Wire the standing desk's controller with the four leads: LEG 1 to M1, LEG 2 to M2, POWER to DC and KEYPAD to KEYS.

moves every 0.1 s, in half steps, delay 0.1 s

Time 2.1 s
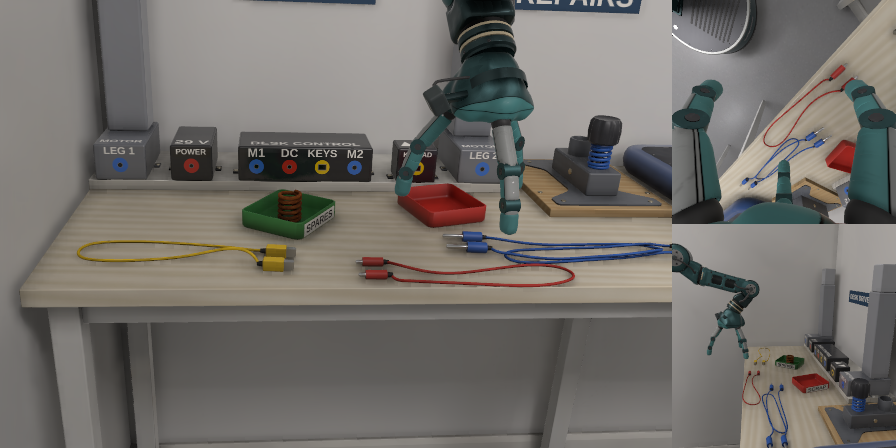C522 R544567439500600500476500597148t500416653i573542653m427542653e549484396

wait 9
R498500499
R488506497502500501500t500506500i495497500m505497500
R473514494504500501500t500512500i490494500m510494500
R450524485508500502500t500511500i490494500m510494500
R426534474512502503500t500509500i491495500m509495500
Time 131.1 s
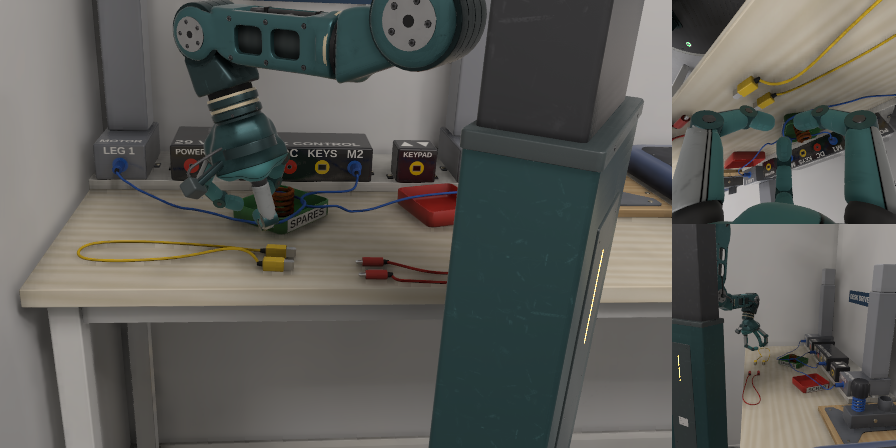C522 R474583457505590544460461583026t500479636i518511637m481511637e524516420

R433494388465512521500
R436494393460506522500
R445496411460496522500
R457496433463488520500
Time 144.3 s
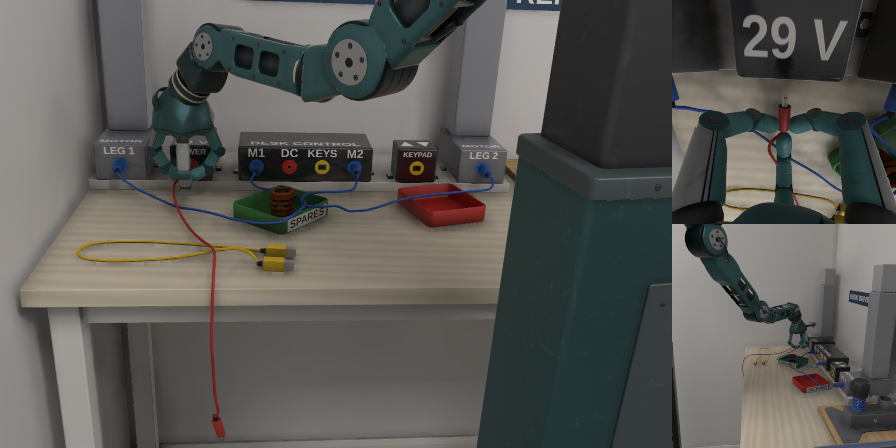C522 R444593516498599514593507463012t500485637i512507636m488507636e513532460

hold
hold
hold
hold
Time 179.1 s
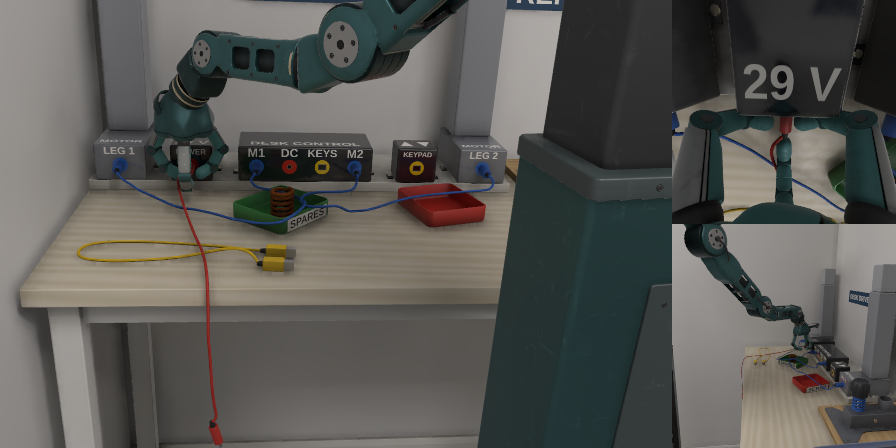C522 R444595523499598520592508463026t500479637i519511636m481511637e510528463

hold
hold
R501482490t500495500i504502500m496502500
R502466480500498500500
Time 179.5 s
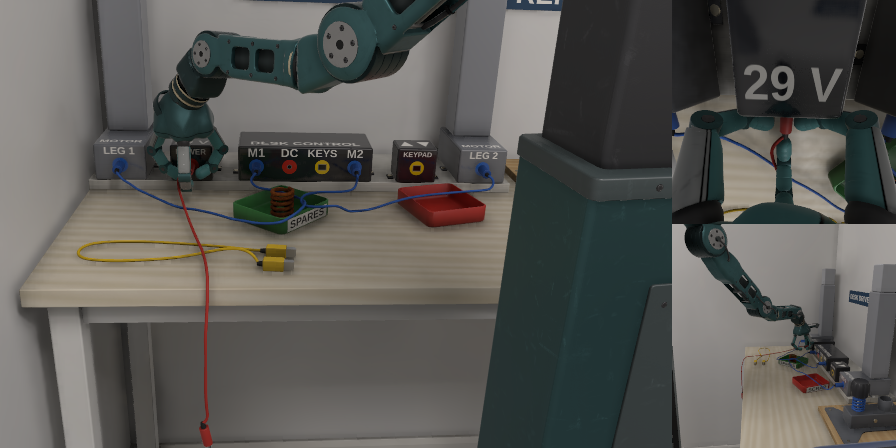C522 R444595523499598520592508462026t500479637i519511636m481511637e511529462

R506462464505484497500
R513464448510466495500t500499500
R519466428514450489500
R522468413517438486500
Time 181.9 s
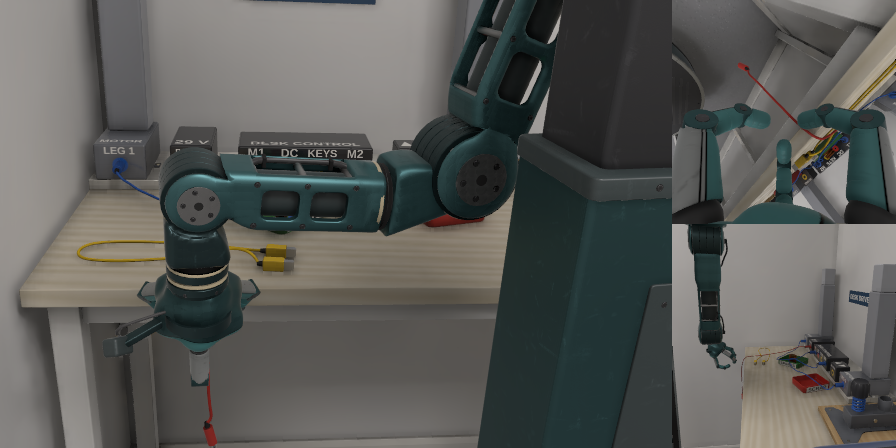C522 R465613427487571570489429570035t500474637i522513636m478513637e533551416

R501562490
R500542492498498499500
R499522496
hold
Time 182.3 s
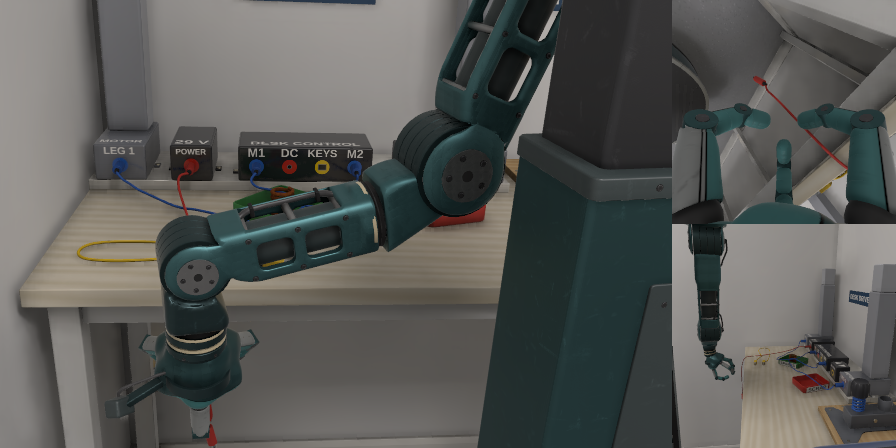C522 R465625425488571570488429570035t500474637i522513636m478513637e530550415

hold
hold
R501508519501500498500t500505500i496498500m505497500
R500516535
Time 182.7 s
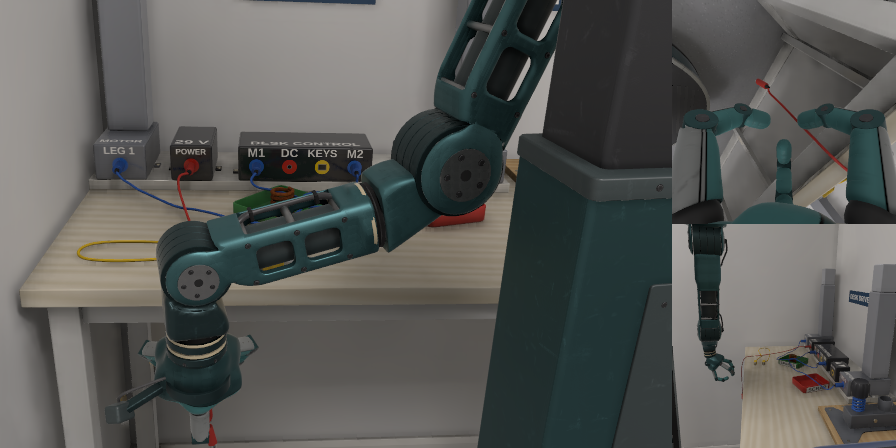C522 R465626425487571569488429570035t500474637i522513636m478513637e530550415

R500518544i496498500
R500518544t500501499i498499499m502499498
R499516537t500501500i499499500m501500500
R500510529t500500499i498499499m503499499
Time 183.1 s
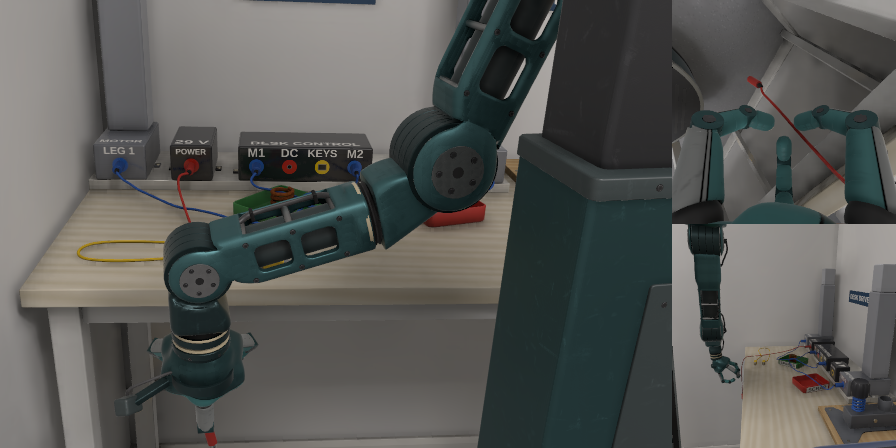C522 R465630435488571570488429570025t500479636i518511636m483510636e529550418

R499508525t500503498i495497497m505497497
R500508521t500500501i500500501m499500500
R499504512t500500501
R499500504m497502502
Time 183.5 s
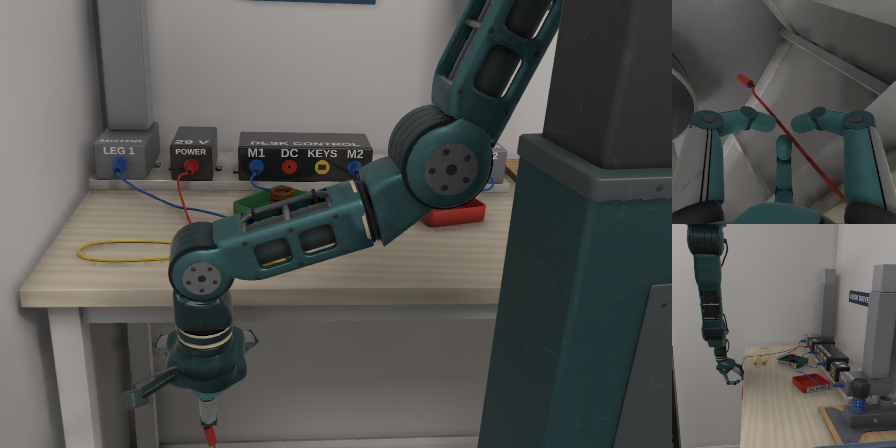C522 R465631440488571570488429570021t500480636i516509635m485509635e529550419

hold
Rt500503500i497499500m502499501
Rt500505500i495497500m504498500
Rt500505500
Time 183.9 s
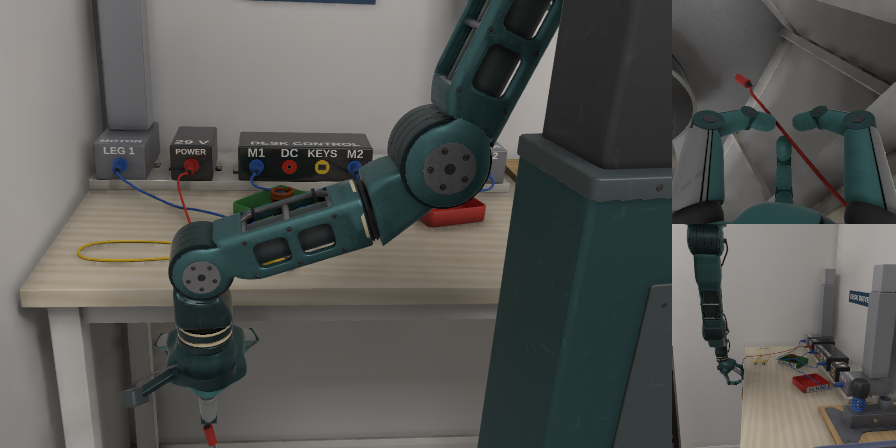C522 R465631440488571570488429570019t500482636i515509637m484509637e529550419

Rt500504500i495497500m504497500
Rt500504500i495497500m504498500
Rt500504500i495497500m504498500
Rt500504500i495497500m504497500
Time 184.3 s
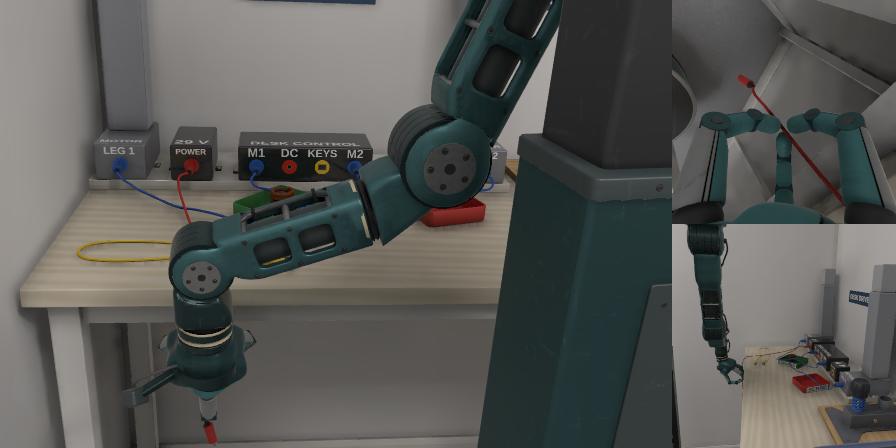C522 R465631440488571570488429570008t500488636i510506637m489506636e529550419

Rt500504500i495497499m504498500
Rt500505500i495497499m504498500
Rt500505500i494497499m505497500
Rt500506499i498499499m501499499
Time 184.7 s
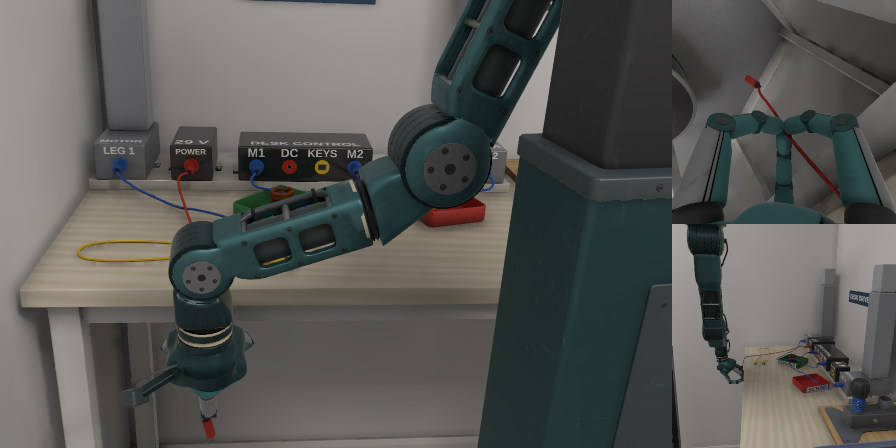C522 R465631440488571570488429570002t500491638i507504638m491505638e529550419

Rt500507499
Rt500503498i497498497m502499498
Rt500504496i493496495m506496496
Rt500506494i489494492m510494493
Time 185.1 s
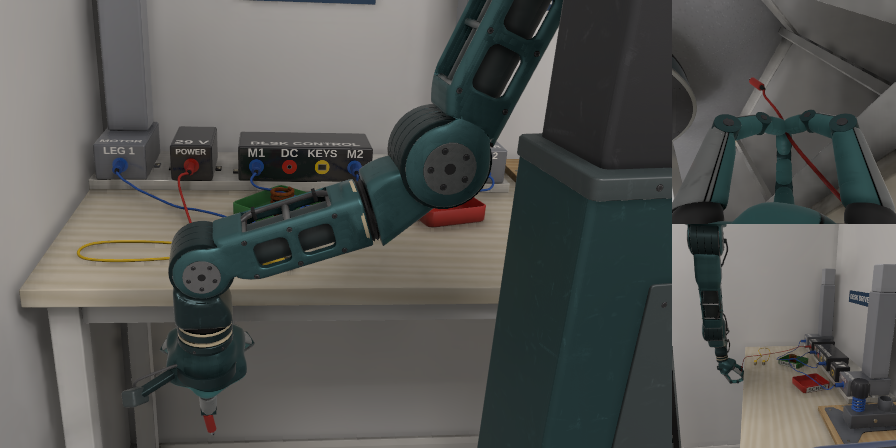C522 R465631440488571570488429570000t500494638i507504638m491505637e529550419

Rt500508493i487493490m512493492
Ri488493491
hold
hold
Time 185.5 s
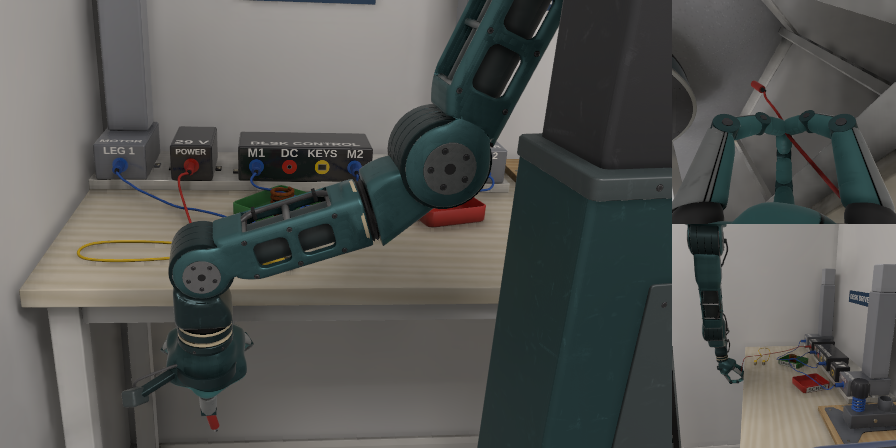C522 R465631440488571570488429570000t500494638i507504638m492505637e529550419

hold
hold
hold
hold
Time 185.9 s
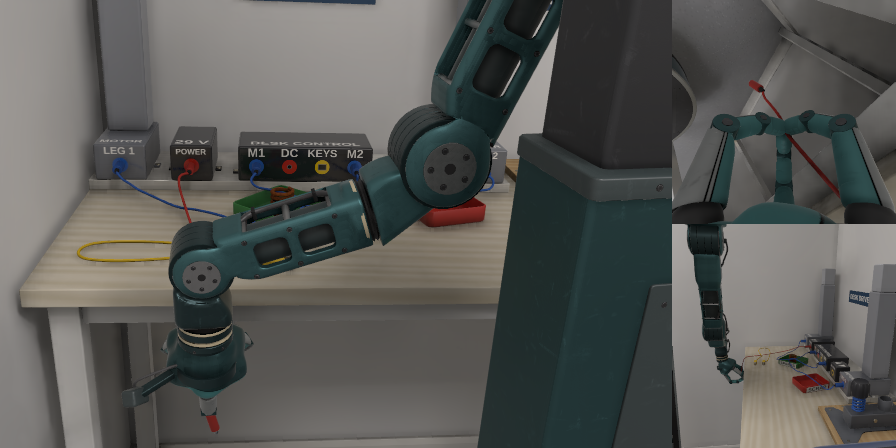C522 R465631440488571570488429570000t500494638i507504638m492505637e529550419

hold
hold
R501492484
R503482468
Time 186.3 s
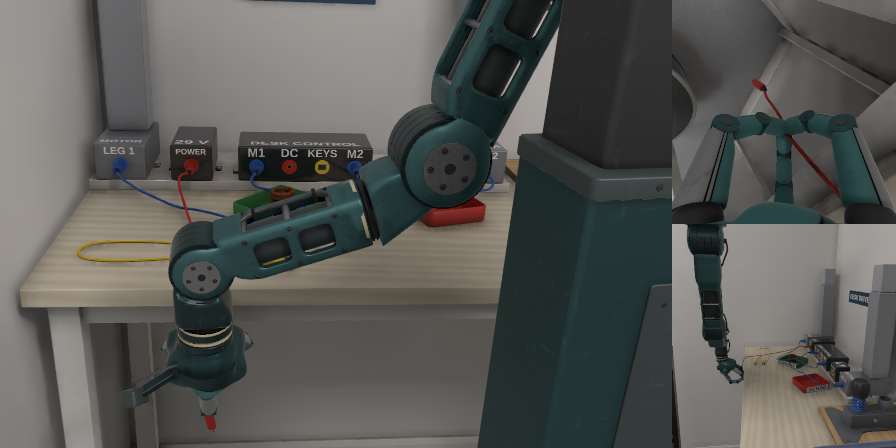C522 R465631438488571570488429570000t500494638i507504638m492505637e529550419

R505474462
R505468462
R502454471500502500500
R503442484500504500500
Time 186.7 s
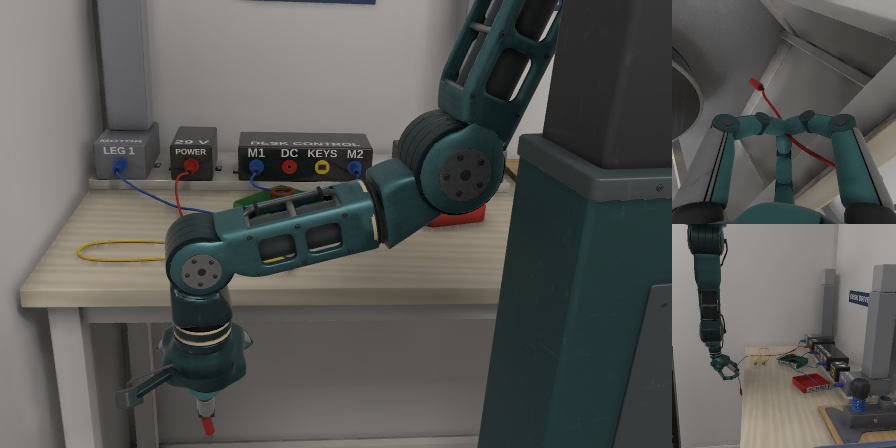C522 R465623431488571570488429570000t500494638i507504638m492505637e532551417

R502436492500506500500
R502432499501508498500
R502430501502508499500
R502432501502506501500
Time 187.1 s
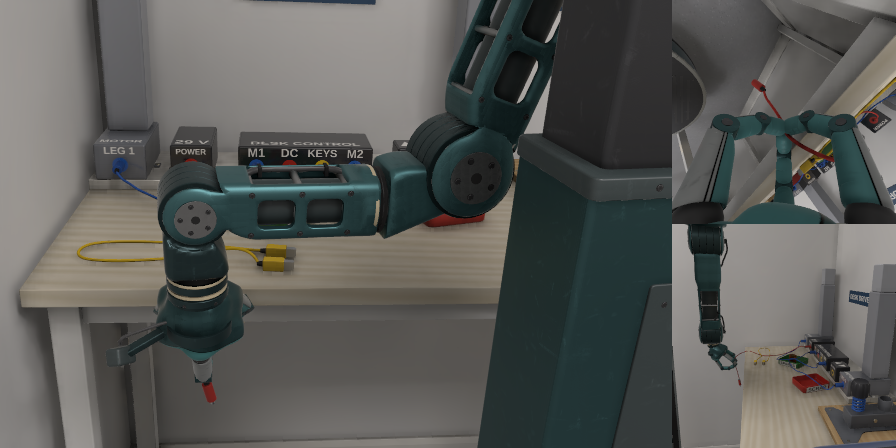C522 R466608430492571570491429570000t500494638i507504638m492505637e533551417

R502444499500506500500
R502458501
R500476500
R500492500502502501500
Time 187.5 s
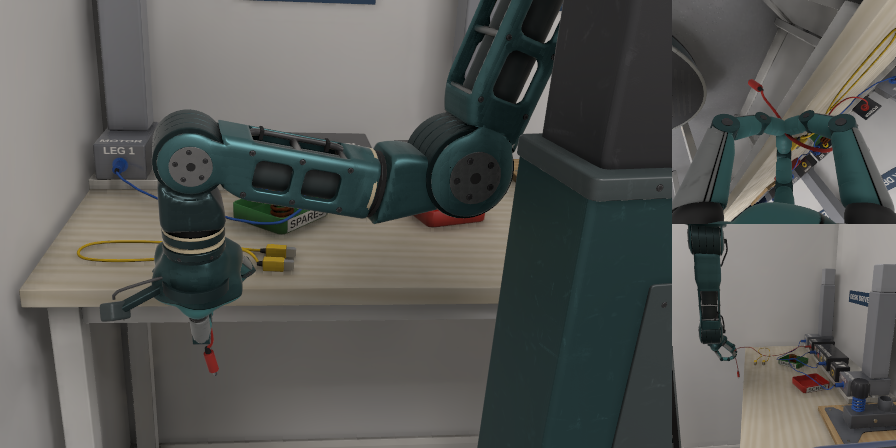C522 R467599429493571570493430571000t500494638i507504638m492505637e533551417

hold
hold
hold
hold
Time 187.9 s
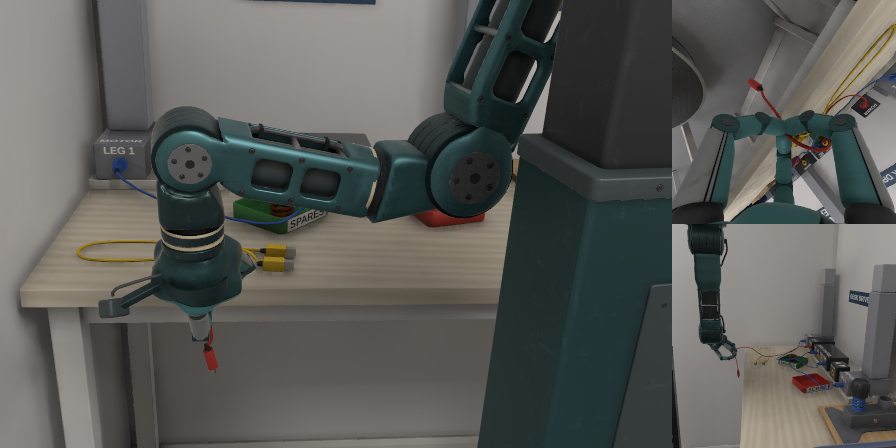C522 R467599429494571571494429570000t500494638i507504638m492505637e533551417

hold
hold
hold
hold
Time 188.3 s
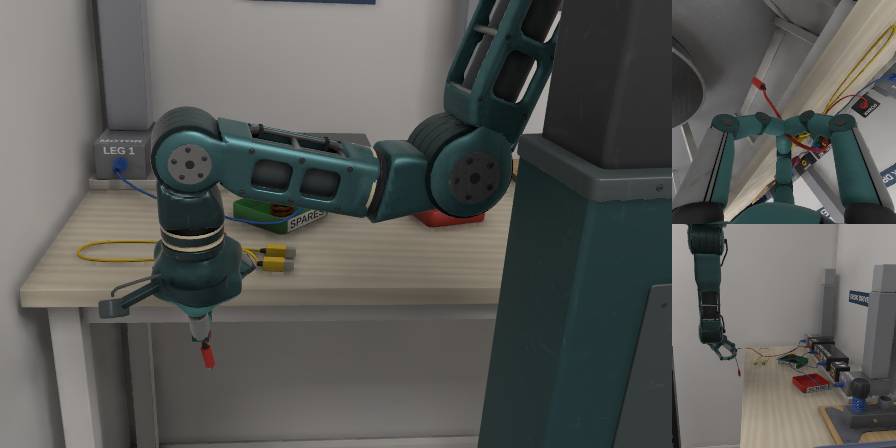C522 R467599429494571571494429570000t500494638i507504638m492505637e533551417

hold
hold
hold
hold
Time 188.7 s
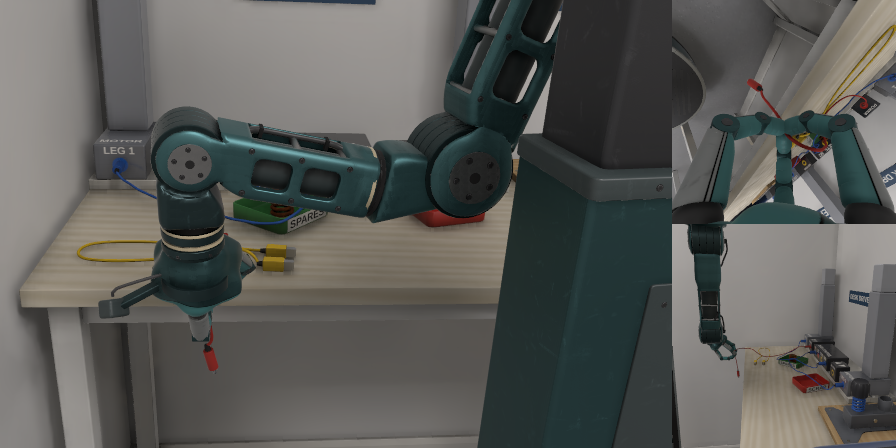C522 R467599429494571571494429570000t500494638i506504638m492505637e533551417

hold
hold
hold
hold
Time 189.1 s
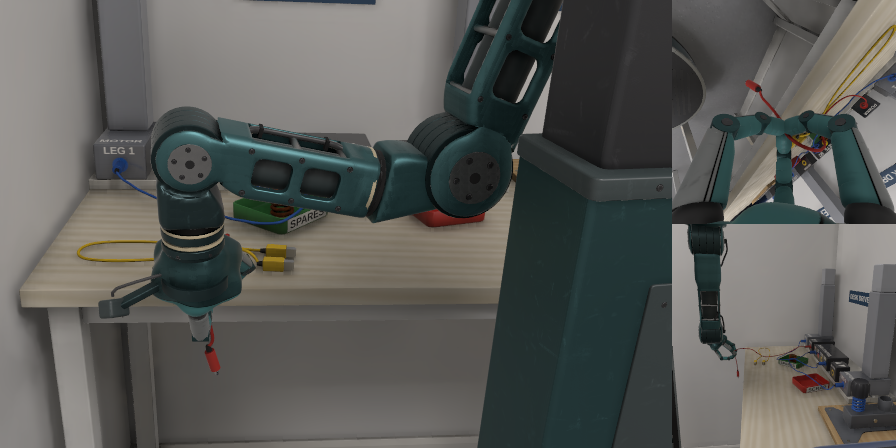C522 R467599429494571571494429570000t500494638i506504638m492505637e533551417

R500496500
R500486500e498486499
R500472500e498470499
R500460500e498460499
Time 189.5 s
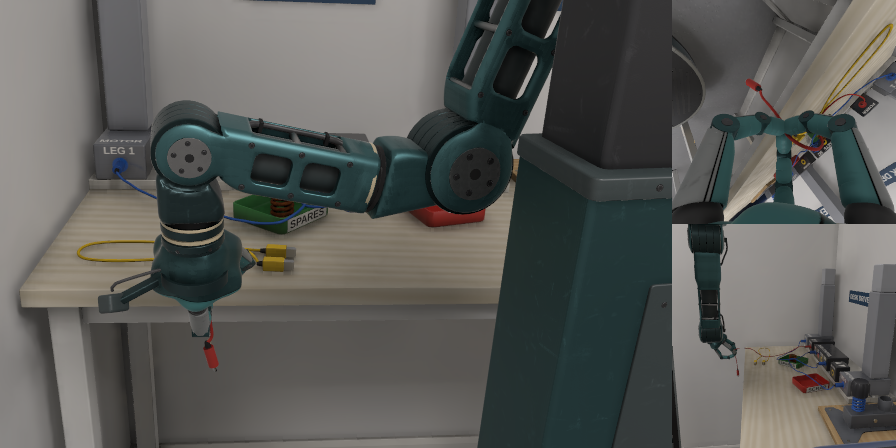C522 R467595429494571571494429570000t500494638i506504638m492505637e533548417

R500452500e498458499
R500452500e498458499
R500454500e498458499
R500456500e498458499
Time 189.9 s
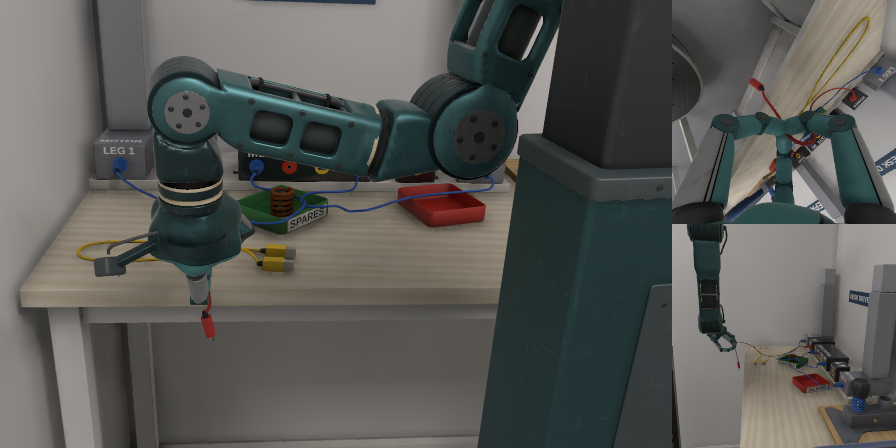C522 R467585429494571570494429570000t500494638i506504638m492505637e533539417

R500460500e498458499
R500462500e500458500
R500458500e500458500
R500458500e500458500
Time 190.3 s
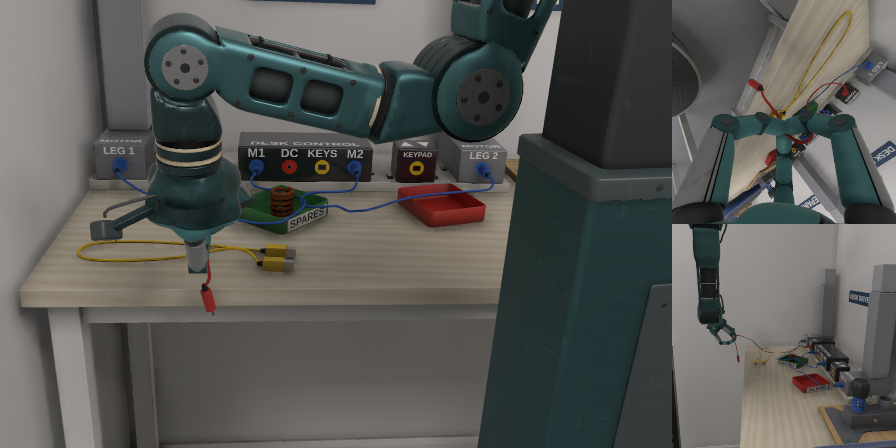C522 R467576429494571570494429570000t500494638i506504638m492505637e533530417

R500458500e498458499
R500460500e500458500
R500462500e500458500
R502470501e500458500
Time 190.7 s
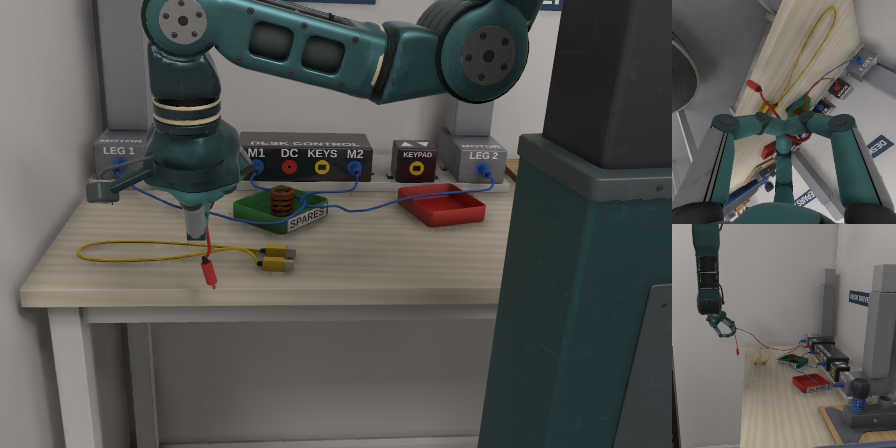C522 R466567429494571570494429570000t500494638i506504638m492505637e533520417

R502482501e500472500
hold
hold
hold
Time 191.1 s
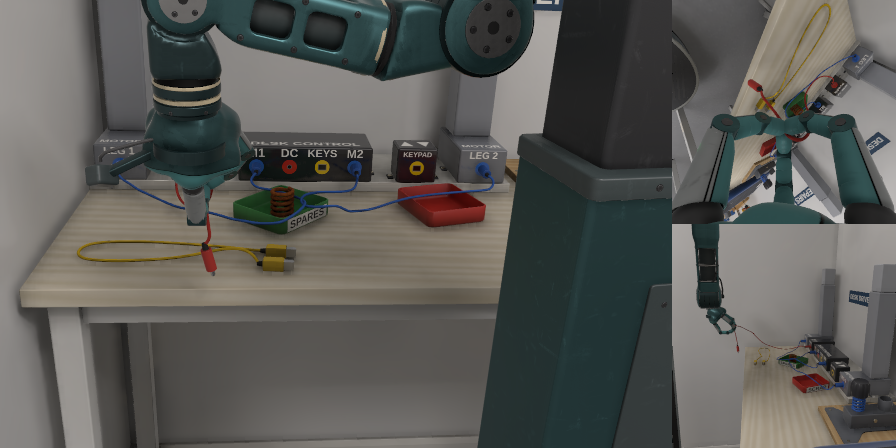C522 R467565430494571571494429570000t500494638i506504638m492504637e533517417

hold
hold
hold
hold
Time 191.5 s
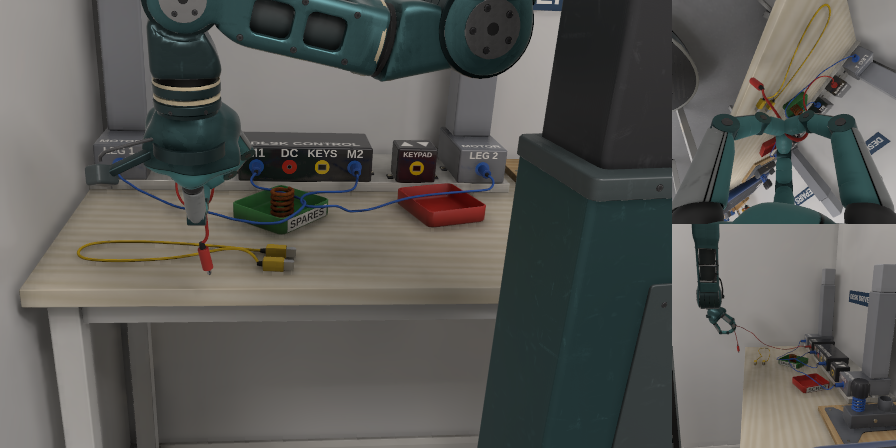C522 R467565430494571571494429570000t500494638i506504638m492504637e533517417

hold
hold
hold
hold
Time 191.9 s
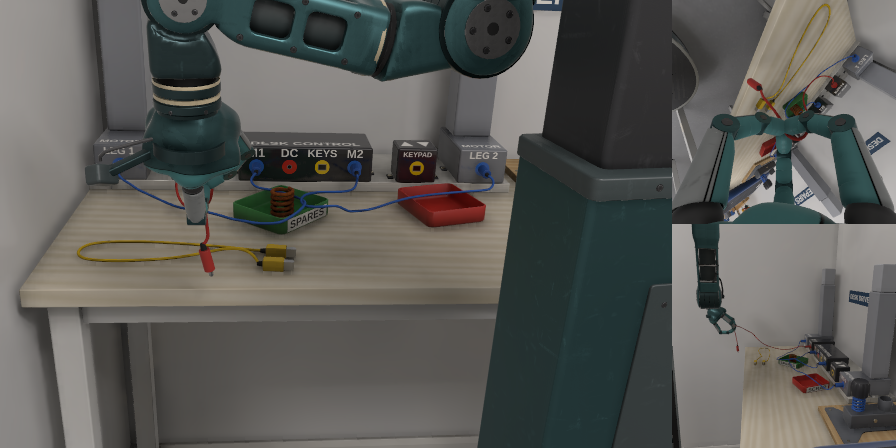C522 R467565430494571571494429570000t500494638i506504638m492504637e533517417

hold
hold
hold
hold
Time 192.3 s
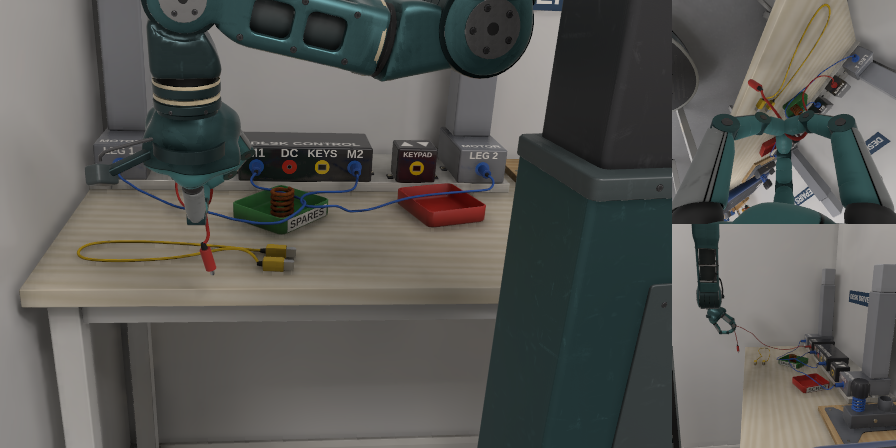C522 R467565430494571571494429570000t500494638i506504638m492504637e533517417

R505484504496504507500
R508466509491510516500
R514446515486516527500
R522432517482522534500
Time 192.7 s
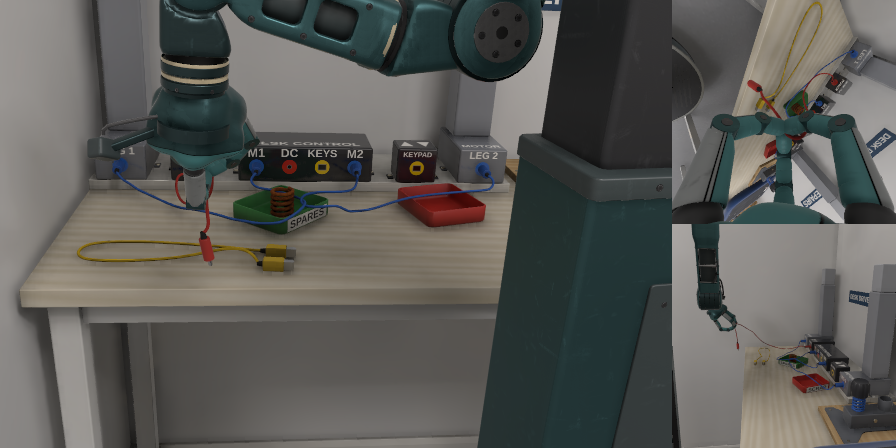C522 R468558431490574566507434575000t500494638i506504638m492504637e538518419

R527426521479524537500
R530426526479526537500
R535434529483534530500
R542442533487542521500
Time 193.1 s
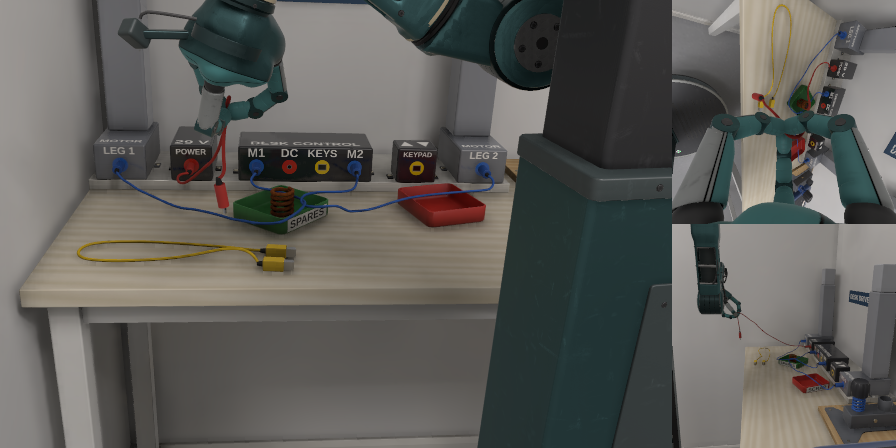C522 R475542436482580557539453579000t500494638i506504638m492504637e549520422

R549454539492550512500
R554470543496554507500
R553484545501550504500
R551496546503544503500
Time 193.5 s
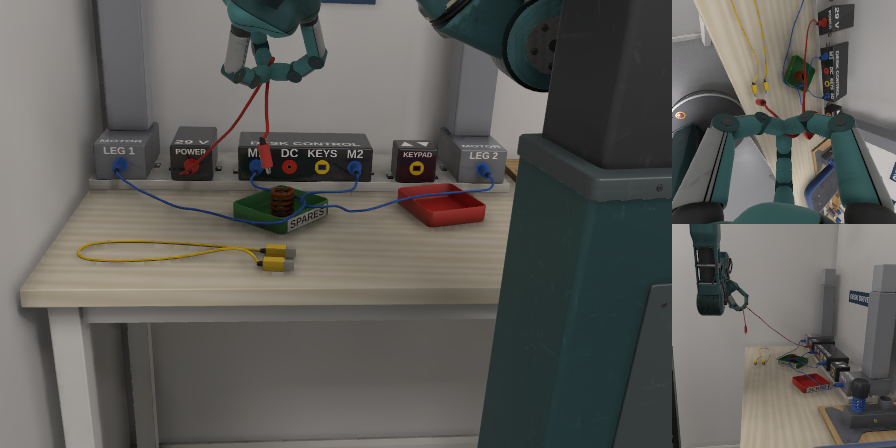C522 R486535445498582557569460560000t500494638i506504638m492504637e552521423

R550510548503530497500
R546520549503516490500
R540530547504510487500
R533540545502508486500
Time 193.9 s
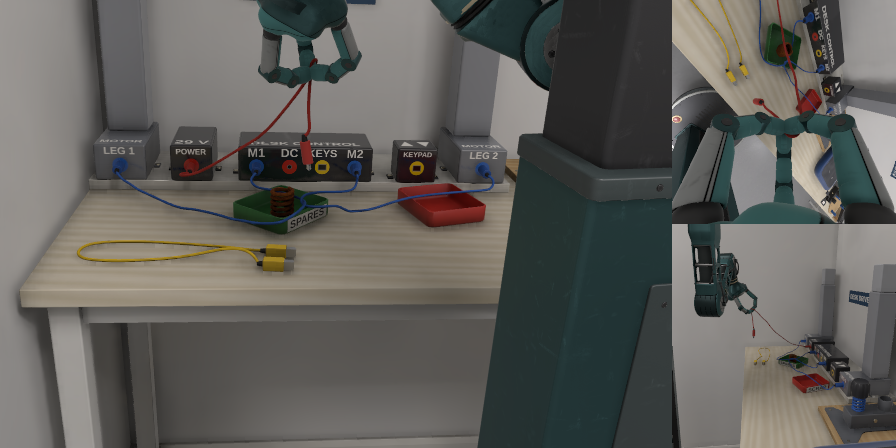C522 R497539456512581558576455548000t500494638i506504638m492504637e558521423

R525548541500506487500
R518550537497502491500
R514550531491498495500
R509550528485496500500
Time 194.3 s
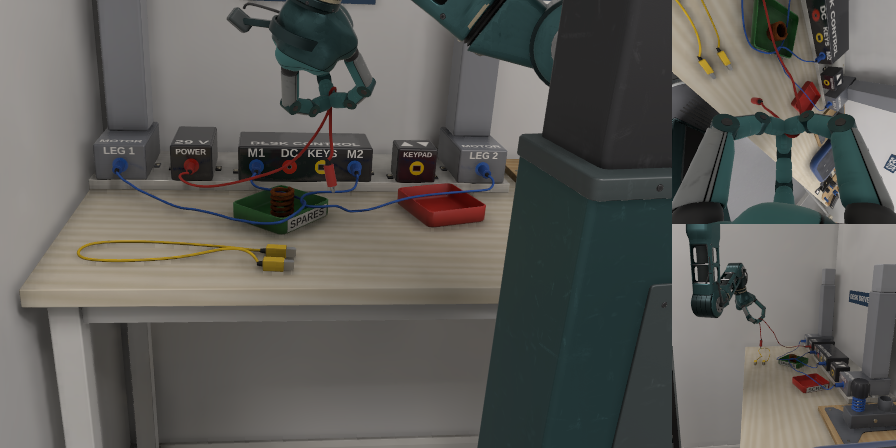C522 R502550464519582555573451548000t500494638i506504638m492504637e561521422

R503552524483494501500
R502554521481492501500
R500554521481492501500
R501554519483492501500
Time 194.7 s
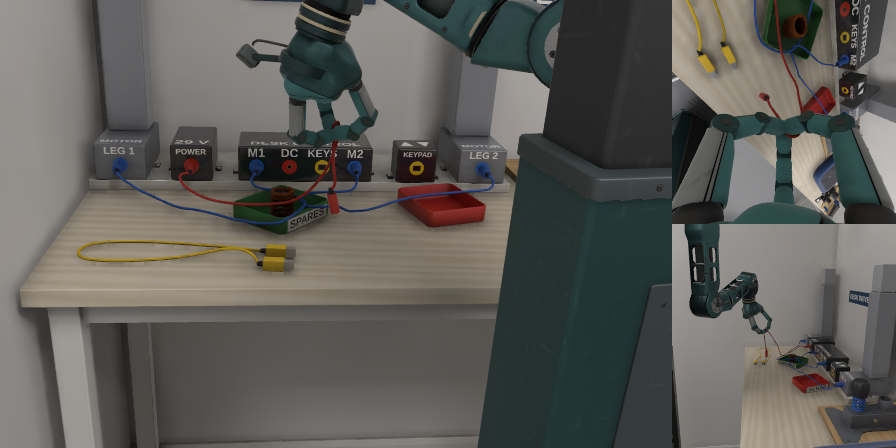C522 R502562469516588544571459557000t500494638i506504638m492504637e560521422

R503552518483492501500
R510548515485494500500
R521540508490494499500
R531534501492494498500
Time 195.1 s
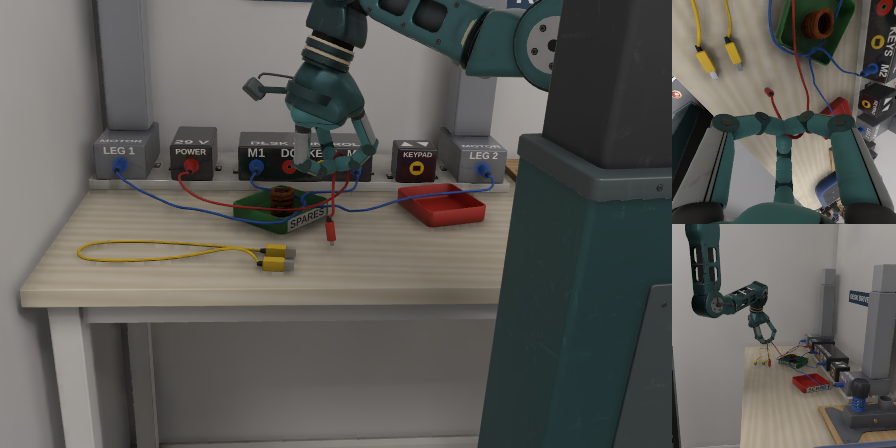C522 R504573472514593535567465565000t500494638i506504638m492504637e559521422

R536528498494494498500
R537526496494496498500
R537526496494496498500
R536526498495494496500
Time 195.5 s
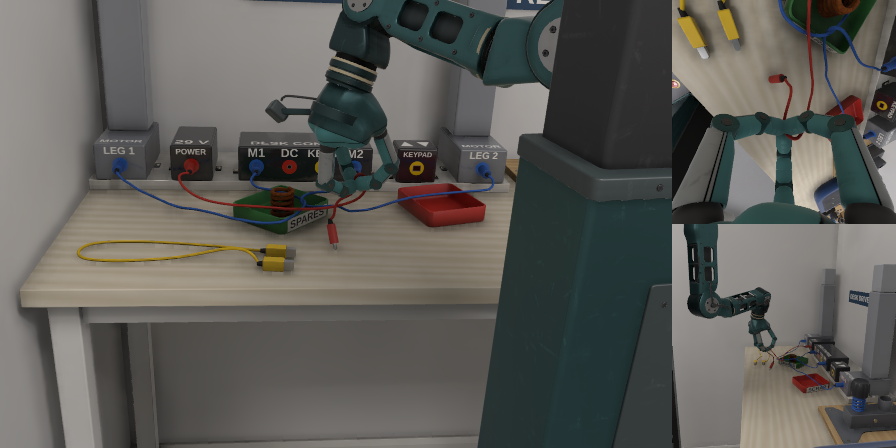C522 R512579471514594531564468569000t500494638i506504638m492504637e562521419

R536526498495494496500
R538526499494496498500
R538526497494496498500
R538524497497494497500
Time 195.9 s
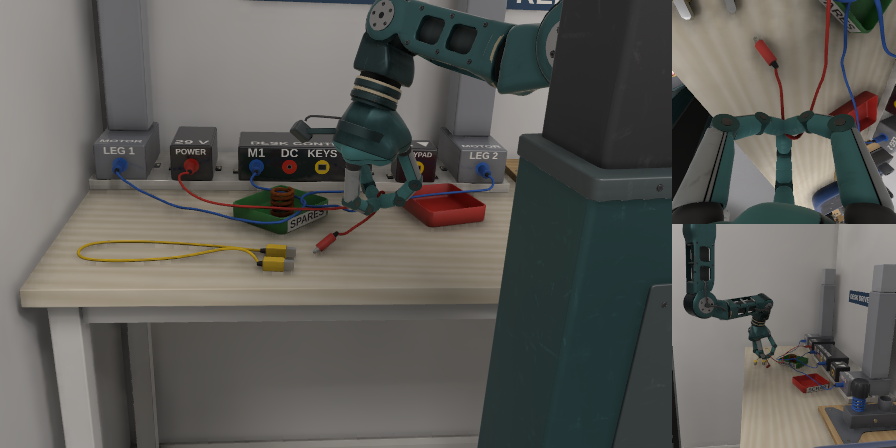C522 R520585471514595527561470573000t500494638i506504638m492504637e563520416

R536524498497494497500
R536526498494496498500
R537526496494496498500
R536526498495496496500
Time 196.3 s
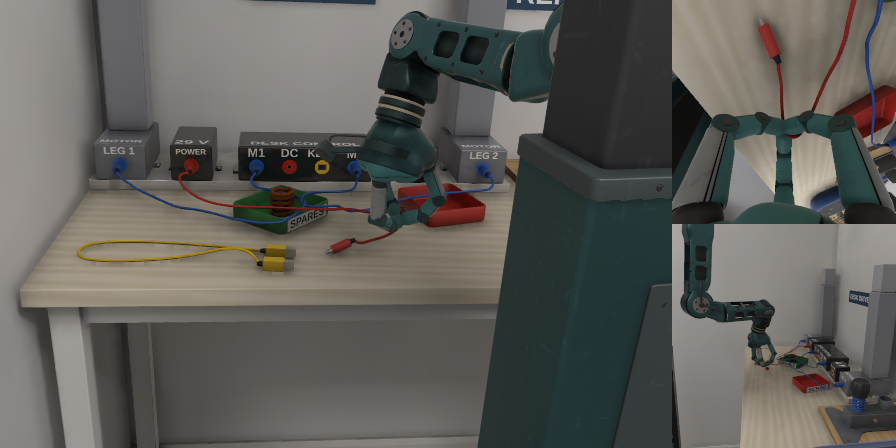C522 R529591470515596524558472577000t500494638i506504638m492504637e564520414

R534524498495496496500
R527518500496496499500
R517510499
hold
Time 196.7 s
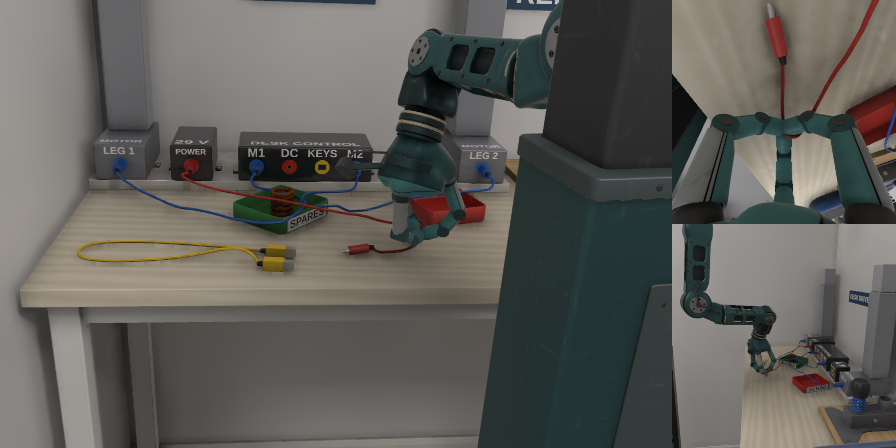C522 R534595470515596522555473579000t500494638i506504638m492504637e563520413

hold
hold
hold
hold
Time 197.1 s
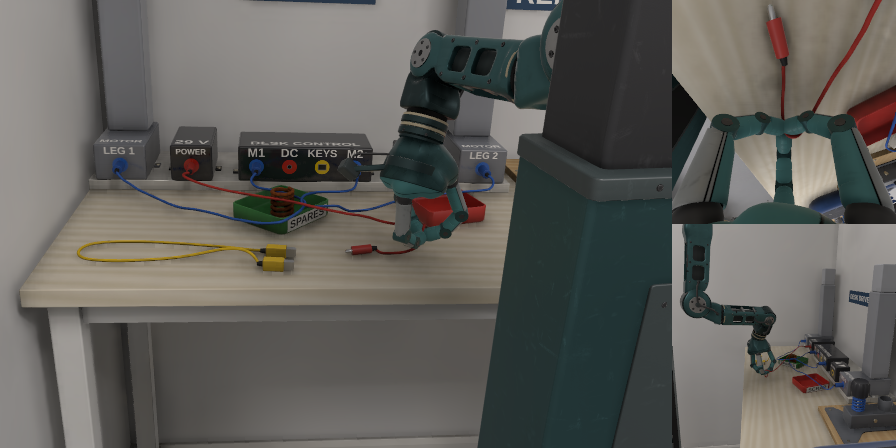C522 R535595470515596522555473579000t500494638i506504638m492504637e563520413

hold
hold
hold
hold
hold
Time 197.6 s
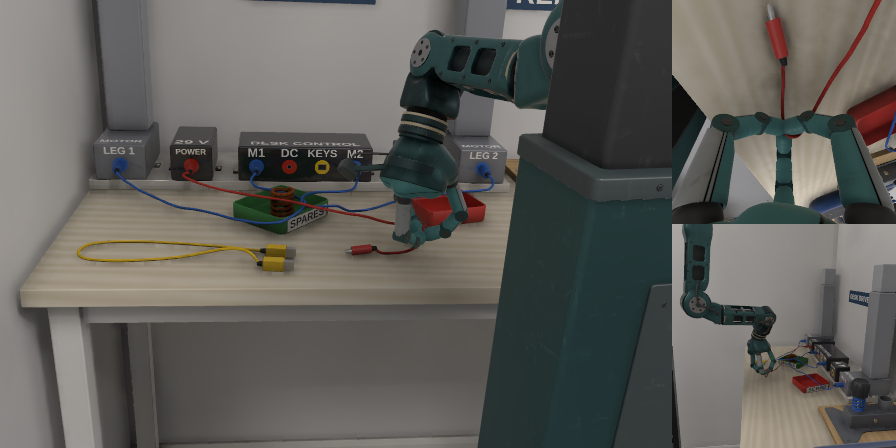C522 R534595470515596522555473579000t500494638i506504638m492504637e563520413

hold
hold
hold
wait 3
Rt500505495i492495493m507496494
